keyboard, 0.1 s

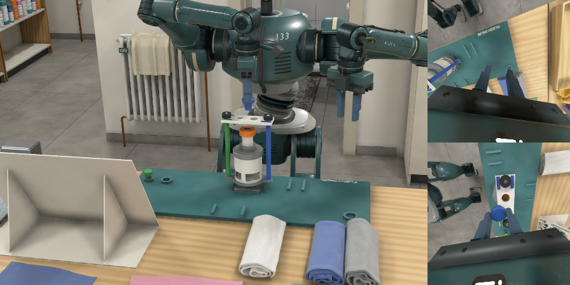R 70 602 1679, -1 100 0, -9 0 -100, 32. L 327 630 1589, 0 100 0, 72 0 -70, 34. Base. Camera 886, -2 40 92, 100 4 0

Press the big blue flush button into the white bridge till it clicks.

R> d4 f1 s7 x32
